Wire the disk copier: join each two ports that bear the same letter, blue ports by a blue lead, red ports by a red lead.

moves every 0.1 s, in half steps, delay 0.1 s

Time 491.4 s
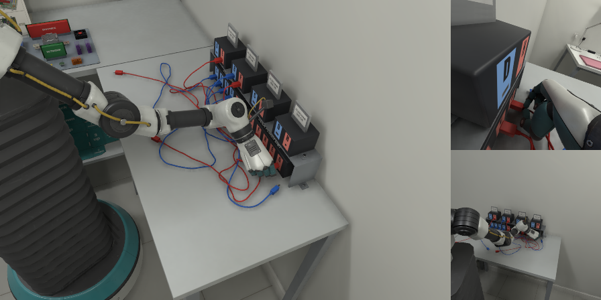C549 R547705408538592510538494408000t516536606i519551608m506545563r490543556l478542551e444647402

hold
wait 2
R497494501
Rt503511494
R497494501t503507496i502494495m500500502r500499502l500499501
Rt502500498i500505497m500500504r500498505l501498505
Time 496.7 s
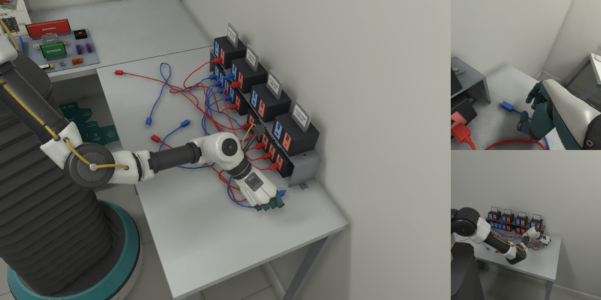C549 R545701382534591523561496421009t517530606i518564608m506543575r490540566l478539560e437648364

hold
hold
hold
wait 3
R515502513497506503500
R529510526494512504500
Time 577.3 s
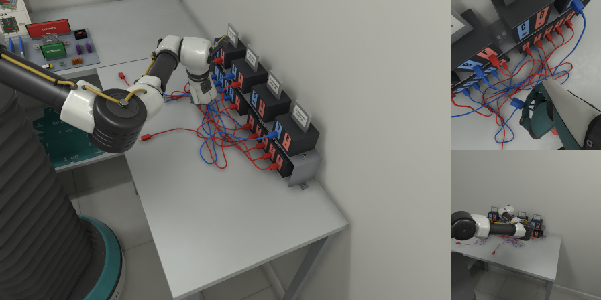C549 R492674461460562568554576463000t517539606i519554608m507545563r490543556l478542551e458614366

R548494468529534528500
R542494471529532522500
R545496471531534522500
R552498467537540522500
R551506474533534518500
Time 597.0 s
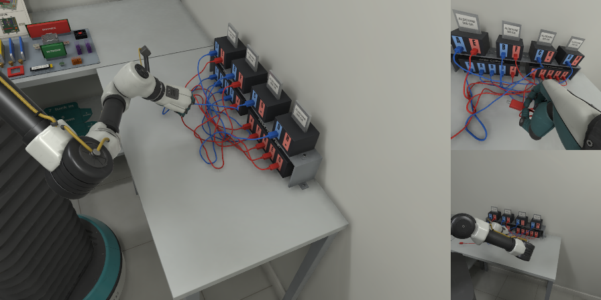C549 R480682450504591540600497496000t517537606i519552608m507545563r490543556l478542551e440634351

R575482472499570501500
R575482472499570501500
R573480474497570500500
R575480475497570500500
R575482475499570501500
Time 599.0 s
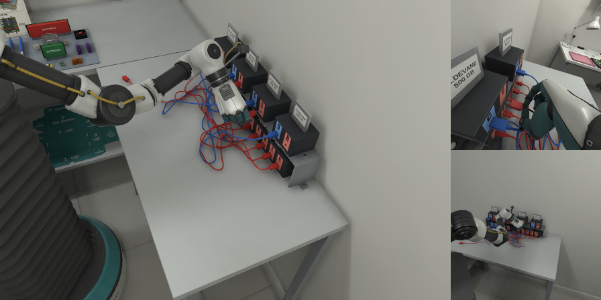C549 R528681439538592511533498406000t517537607i520552609m507545563r490543556l478542551e440642404

hold
hold
hold
hold
R499494499
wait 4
R501496499500506500500
R503496497500512500500
R504496499500510500500
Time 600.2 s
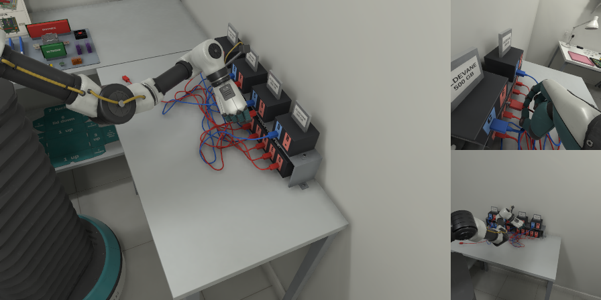C549 R528681439538592511530498405000t517537607i520552609m507545563r490543556l478542551e440641405

R504496501
R504496501
R504496501
R503496500
R504494501
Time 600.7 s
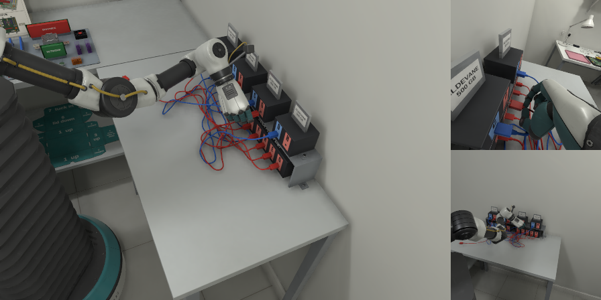C549 R530681439538592509527498404000t517537607i520552609m507545563r490543556l478542551e441639409

R503492503
R504490501i500494496
R503492503t501507496i500493495
Rt502508496i501492495
Rt502509495i502491495
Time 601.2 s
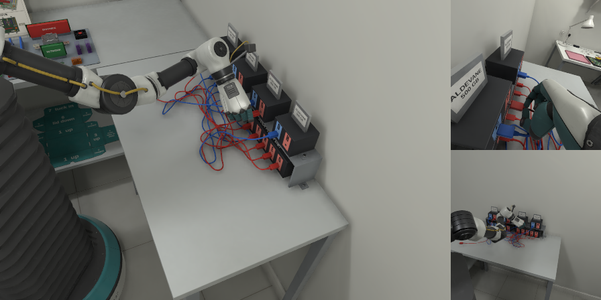C549 R531681440538592509527498404000t516537607i519552608m507545563r490543556l478542551e441638411

Rt502510495i502490494
Rt502511494i502489493
hold
Rt503511494
R503492503
R509488506
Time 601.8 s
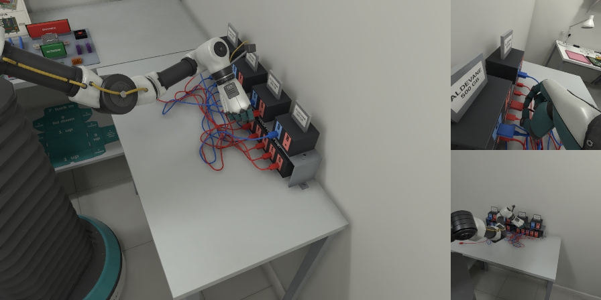C549 R531681440538592509527498404000t516537607i520552608m507545563r490543556l478542551e441638411

R514486511
R517488514
R521490518
R524492518501500499500
R521490518
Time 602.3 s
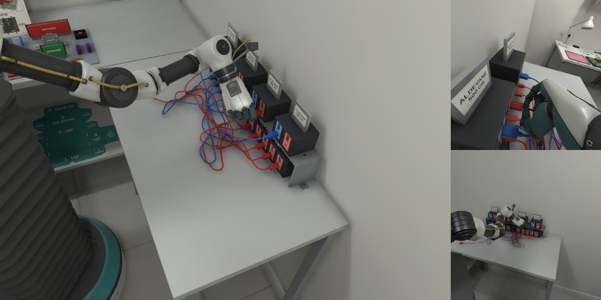C549 R533680440537592509527498404000t516537606i520552608m507545563r490543556l478542551e442635415

hold
R519490513
R510490507
R503490503
R497492497
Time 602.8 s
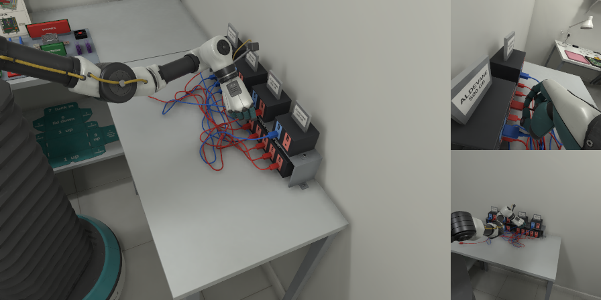C549 R533680441538592509527498404000t516538606i520553608m507545563r490543556l478542551e442634416

R494492497
hold
hold
hold
hold
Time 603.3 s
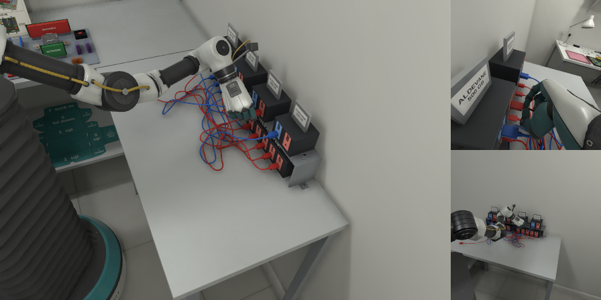C549 R533680440538592509527499404000t516537607i520552608m507545563r490543556l478542551e442637412

hold
R497492500
R499492499i501489493
Rt502507496i501494495m500499503r500499502l500500501
Rt501499498i499503498m499498507r500498506l500499503
Rt501493501i498510499m499500508r500499506l501497506
Rt501493500i497511500m500501507r500499508l501498506
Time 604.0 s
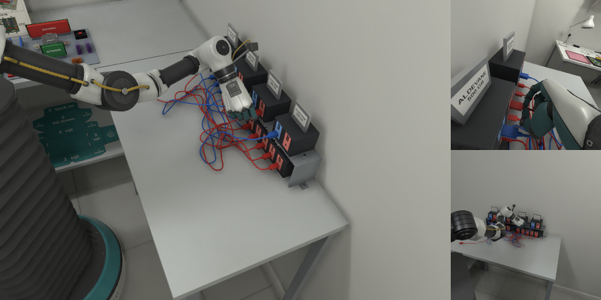C549 R532680440538592509527499404000t517537607i521553608m507544566r490542558l478541552e442637412

Rt501493501m500500506r500499505
Rt501495500l500500503
Rt501496500m500500501r500500501
R494494500
R489476497
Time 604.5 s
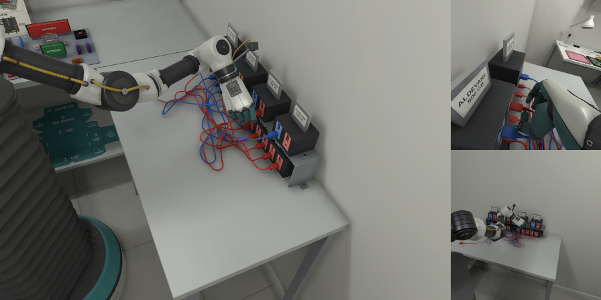C549 R533679440538592509527499404009t517530606i518564608m506544574r490540566l478539559e442637412

R479458496500498500500t502498501m500500501
R459450496500492500500t501501501
R438456501500484500500t500502500
R418472518500468500500
R406498545500448500500t499502500i500499500
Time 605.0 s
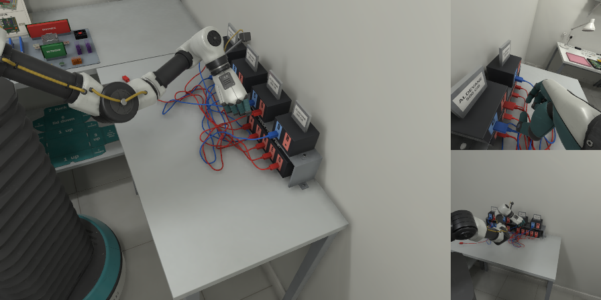C549 R526671440538592512532499405011t518528607i518564608m506544575r490540566l478539559e442641403

R397520568499436501500
R396528577500430500500
R398528579500430500500
R398528579500428500500
R399526577500430500500
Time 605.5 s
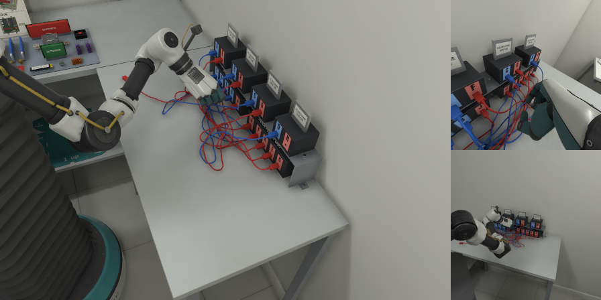C549 R501675456527592529575498434009t517530607i518564608m506544575r490540566l478539559e431653391

R399528577501430499500
R399528577501430499500
R400526579501430499500
R399526580501430501500
R399528580501430501500
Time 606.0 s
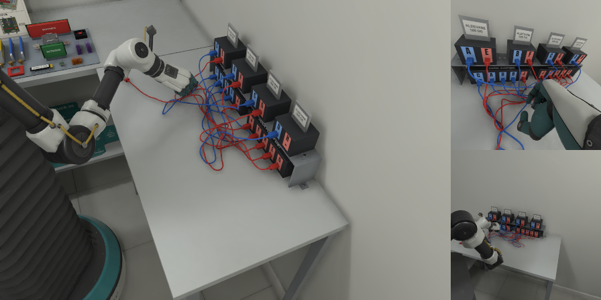C549 R475682476507592539599497489008t517530607i518564608m506544575r490540566l478539559e414662390

R398528582501428501500
R399528583503428500500
R399528583503430500500
R400528582501430501500
R400526582501432501500
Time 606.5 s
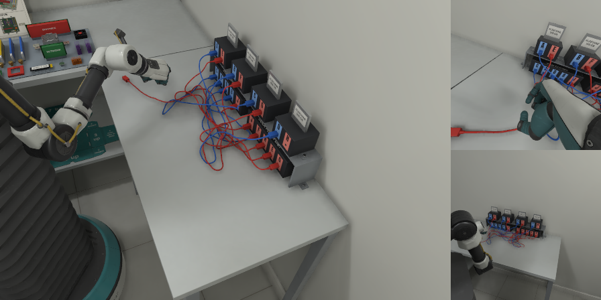C549 R450690496483592537588497548008t517530607i518564608m506544575r490540566l478539560e400665397

R406526579501434501500
R427530560500448500500
R457538536500470500500
R483536511500488500500
R496520501
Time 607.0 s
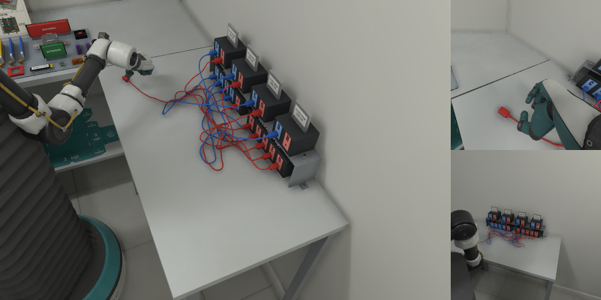C549 R430698512469592525556497583008t517530607i518564608m506544575r490540566l478539560e395664409

hold
hold
hold
hold
hold
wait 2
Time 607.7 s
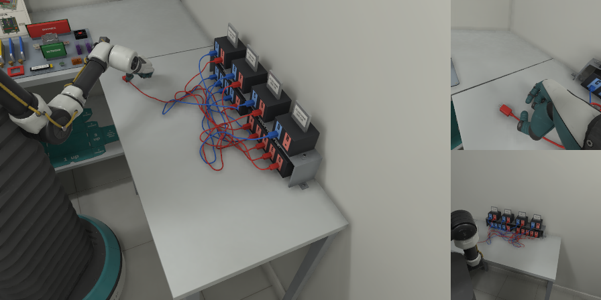C549 R429701512468591525555497583008t517530607i518564608m506544575r490540566l478539560e395664409

hold
R486508500
R475520500
R466530500499500501500
R470530502
R479528502
R490524502t500504500i500495500
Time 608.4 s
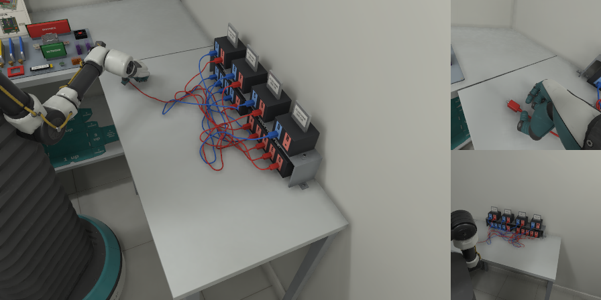C549 R424706513467591524555497583008t517530607i518564608m506544575r490540566l478539560e390665409

R494514500
R494504503i501495500
R493502501t500502500i501495500
R492500503t500502500i501495500
Rt500502500i500495500
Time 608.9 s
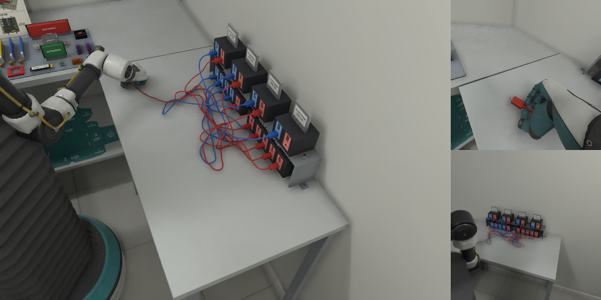C549 R423710513467591525555497583002t518534606i519558608m506544575r490540566l478539560e389665409

R494500503t500502500i500495499
Rt500498500i500499499
Rt501503498i501495497m500500498r500500499l501500499
Rt501507497i502492495m500500497r500500497l501500497
Rt501510496i502490494m500500497
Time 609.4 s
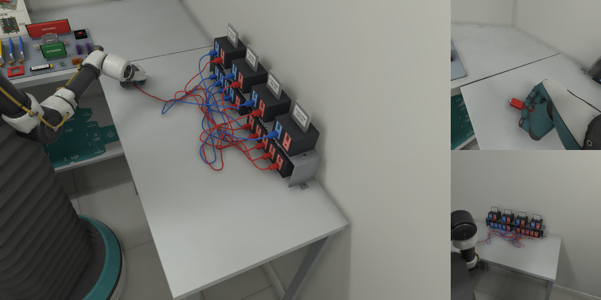C549 R422710513467591524555497583000t517536605i519554608m506544574r490540566l479539559e388664410

Rt501508497i501492496m500500497r500500497l501500497
R499486499t501509496i501491495m500500497r500500497l501501498
R499466499m500500497l501501498
R511440491501504499500t501508496i502492495m500500497r500500497l500500498
R528420477501512499500t501505498i501495497m500500497l500500498
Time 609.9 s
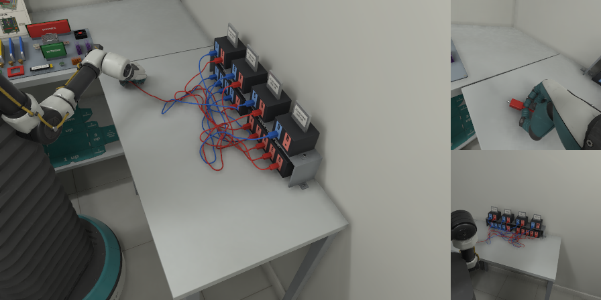C549 R422708513467591524555498583000t517537606i519552608m507544569r490540561l479540555e388665409

R553422454500528500500i501495498m500500497r500501497l500500498
R577442433499548499500t501504498m500500497l500501498
R595460420499562499500t501506498i501494497m500500497r500501498
R600468415499566499500t501507497i501493496r500501498l500501499
R601468414497566497500t501509496i502492495m500501498l500501499
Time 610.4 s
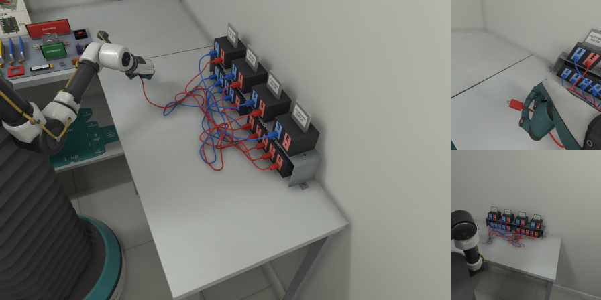C549 R437692501477592533577497564000t517536606i519552608m507544564r490541558l479541552e394666400

R600468415497566497500t501510495i502491494r500501499
R600468418496566499500t501511495i502490494r499501499
R601468420496568499500i502490493
R602470418496568499500
R602470418496568499500t502511494i502489493
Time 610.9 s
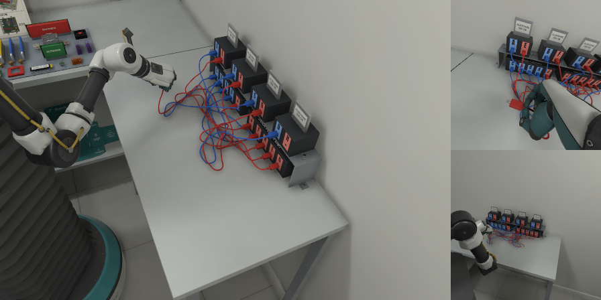C549 R463685481498592538599497512000t517537606i520552608m507545563r490542556l478542551e407664389

R602470418497566500500
R602468418497568500500
R601468417496566499500
R600470415496562499500
R598474411497556500500
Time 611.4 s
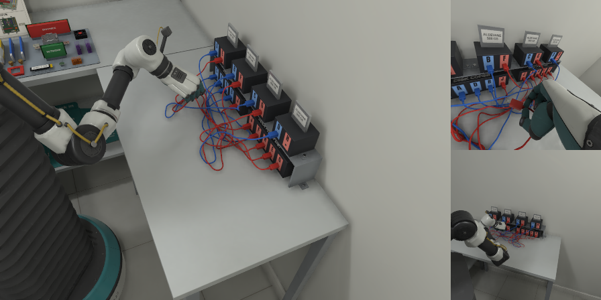C549 R490678460519593532590497456000t517537606i519552608m507545562r490542556l478542551e425656385

R597476407499550501500
R591480404499544501500
R588484399497540500500t501509495i502491494
R582488396499532499500t502508496i502492495
R582490393499528499500t502509495i502491494
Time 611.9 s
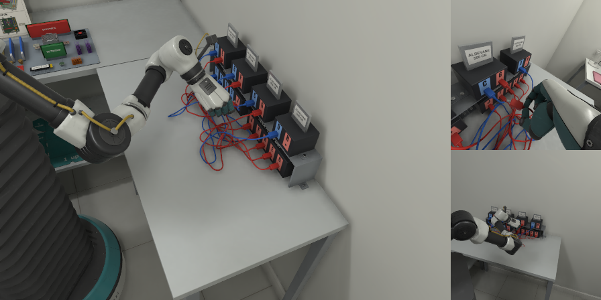C549 R514673436529594520564497423000t517537606i519552608m507545562r490542556l478542551e444640376

R582490393501524499500t501510494i502490493
R579492393501524499500t501511494i502489493
R571498407500520497500t502511494
R560514430501516496500
R545530460503510494500
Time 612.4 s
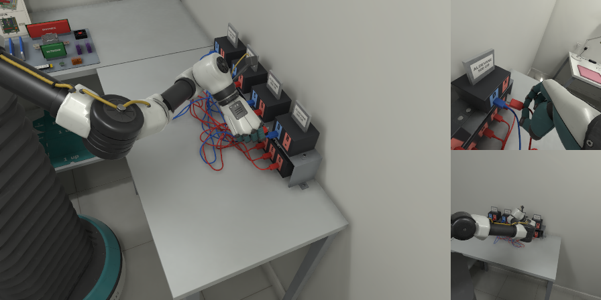C549 R535673410534593514546496411000t517537606i520551608m507545562r490542556l478542551e455618364

R528538486501506493500
R511532500500502494500
hold
R496500501500500497500t501509495i501491494
Rt501506497i501494496
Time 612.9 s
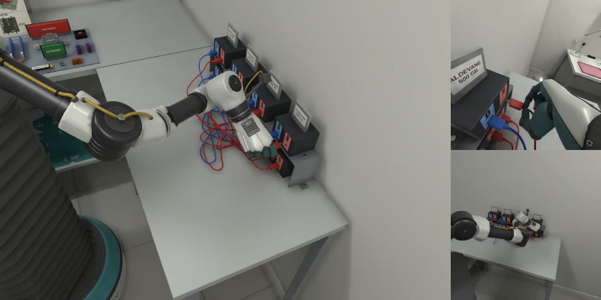C549 R543680405538592513541496409000t517537606i520551608m507545562r490542556l478542551e452627369

Rt501505498
Ri500495497r500501500
hold
hold
hold
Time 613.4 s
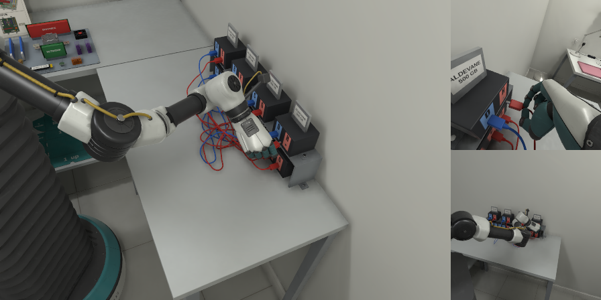C549 R543680405539591513541496409000t517536607i520552608m507545562r490543556l478542551e452627369

R497496500
hold
hold
R500498500501506501500
R501500499503512503500
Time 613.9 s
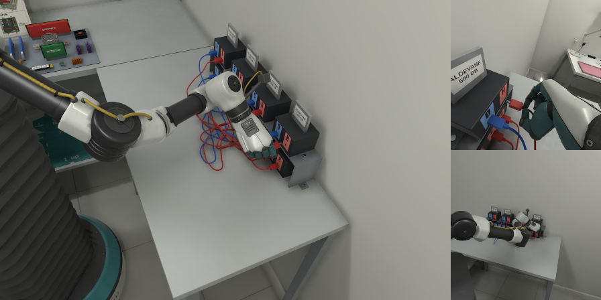C549 R543680405539591513541496409000t517536607i519552608m507545562r490543556l478542551e452627369

R501502499504514504500
R501500499504512504500
R501500501
R503498503
R503496503
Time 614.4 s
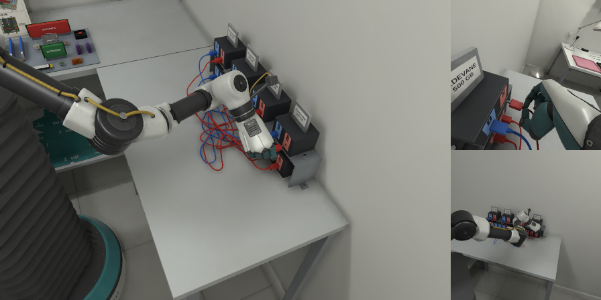C549 R544682405537592513533500406000t517536607i519552608m507545562r490543556l478542551e451630375

R504494501
R504496501
R503496503
R503494506
R503490503
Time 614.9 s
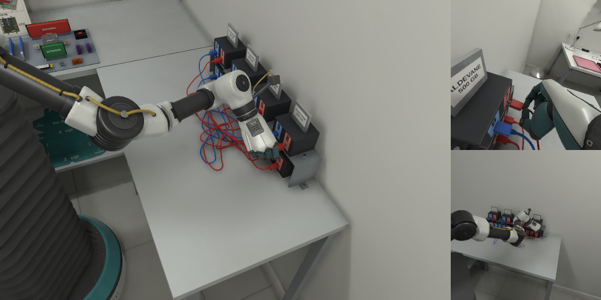C549 R546682406537592513533500406000t517536607i519552608m507545562r490543556l478542551e451631378

R503490503t501507497i501493496
Rt501508496i501492495
Rt502509496i502491495
Rt502510495i502490494
Rt502511494i502490493
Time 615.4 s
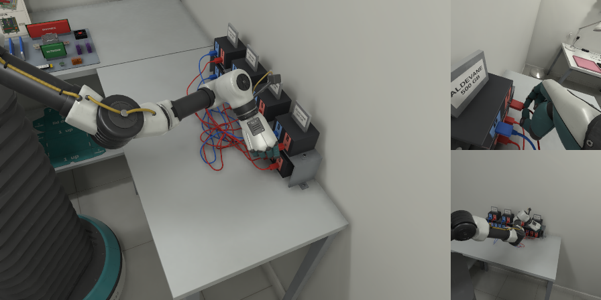C549 R546681406537592513533500406000t516537607i519552608m507545562r490543556l478542551e451631380

Ri502489493
hold
R503492503
R507488507
R513486510
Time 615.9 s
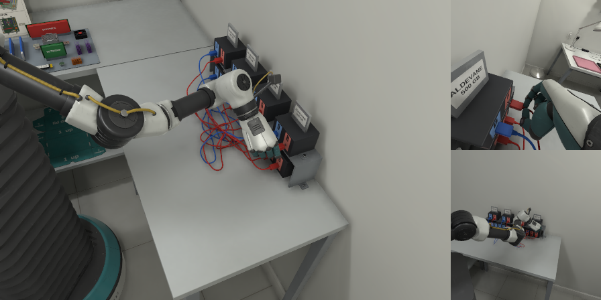C549 R546681406537592513533500405000t516537606i520552608m507545562r490543556l478542551e451631380

R517486514
R520488517
R523490522
R520492520
hold
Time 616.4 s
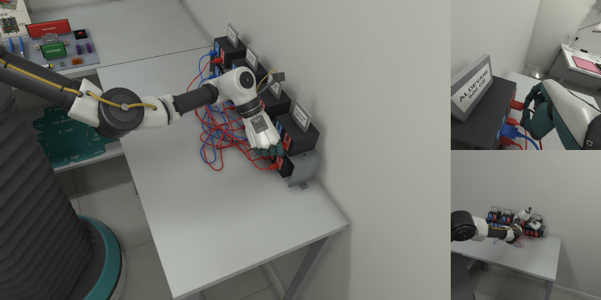C549 R548680407536593512532499405000t515537606i520552608m507545562r490543556l478542551e451631387

R516492513
R507492507
R500492503
R496494499501500499500
R494494500
